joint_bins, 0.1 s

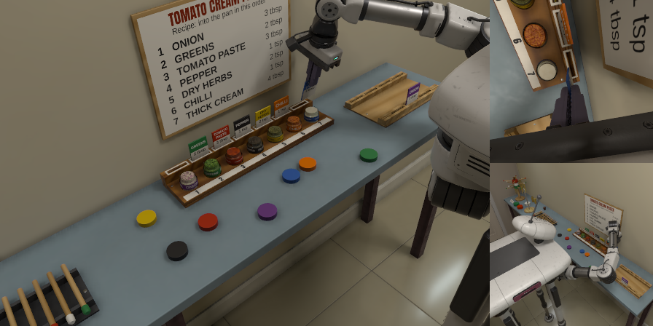R joints 70 109 -72 107 104 -91 131, 723 -93 836, 24 0 -97, 97 0 24, 3. Torso joints 364. Base. Camera 16 618 1379, 65 -43 -63, -61 -79 -8

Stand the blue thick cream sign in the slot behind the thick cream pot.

126 128 127 129 127 129 130 13 128 128 128 128
